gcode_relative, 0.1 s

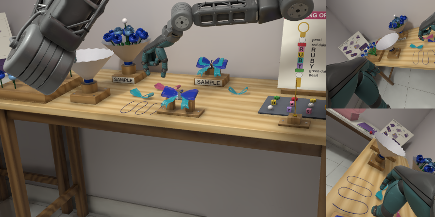R 474 -206 917, 0 1 -100, 99 16 1, 29, tips 15 17 124, 15 77 125, 6 43 74, -10 41 66. L 440 159 1064, 0 0 -100, -91 42 0, 96, tips 15 12 123, 21 -106 124, 4 -106 125, -13 -107 122. Base. Camera -611 885 1348, 65 -67 -34, -73 -68 -6

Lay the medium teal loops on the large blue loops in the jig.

T1 G91 G1 X5.2 Y-2.5 Z-2.4 A0.3 B0.2 C-7.0 S28.8
